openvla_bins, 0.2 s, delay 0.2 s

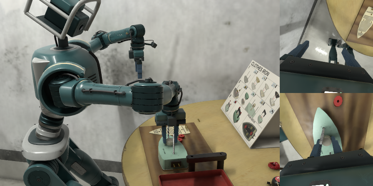R 118 181 1246, 3 94 35, 99 -7 9, 33. L -6 -103 1602, 3 94 35, 10 35 -93, 110. Base. Camera 1467, -4 -94 -35

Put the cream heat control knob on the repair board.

131 118 122 128 128 128 3 128 128 128 128 128 128 255 128 128 128
